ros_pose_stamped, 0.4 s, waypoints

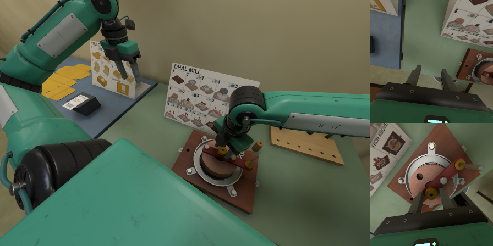R 369 49 150, 0 1 -100, -45 -90 -1, 43. L 368 460 300, 0 0 -100, 17 -99 0, 53. Base. Camera 118 45 548, 54 36 -76, 56 -83 0
right_pose: {position: {x: 0.3692, y: 0.0495, z: 0.1500}, orientation: {x: -0.973, y: 0.229, z: 0.002, w: 0.005}}
right_gripper: {position: 0.0430}
left_pose: {position: {x: 0.3676, y: 0.4602, z: 0.3002}, orientation: {x: 0.996, y: 0.086, z: 0.001, w: 0.002}}
left_gripper: {position: 0.0535}
base: {forward: 0.0000, left: 0.0000, turn_left: 0.000}

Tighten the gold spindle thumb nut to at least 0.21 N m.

right_pose: {position: {x: 0.3688, y: 0.0501, z: 0.1496}, orientation: {x: -0.978, y: -0.206, z: 0.000, w: 0.003}}
left_pose: {position: {x: 0.3676, y: 0.4601, z: 0.3003}, orientation: {x: 0.996, y: 0.086, z: 0.002, w: 0.001}}
base: {forward: 0.0001, left: 0.0000, turn_left: 0.000}
